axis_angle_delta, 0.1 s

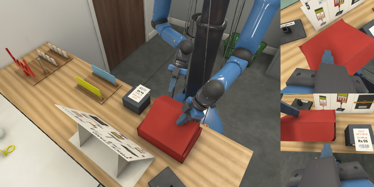R 376 -105 153, 64 -12 -76, -10 -99 7, 0. L 552 -12 155, 25 -43 -87, -87 -49 0, 0. Base. Camera 1035 41 905, -59 -29 -76, -37 93 -7

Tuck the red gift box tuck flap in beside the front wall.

right position: 1.4 2.3 0.5; rotation: 0.20 0.93 0.32 9.4
left position: 0.0 0.0 -0.1; rotation: 0.41 0.83 -0.38 0.1
base: 0.0 0.0 0.0
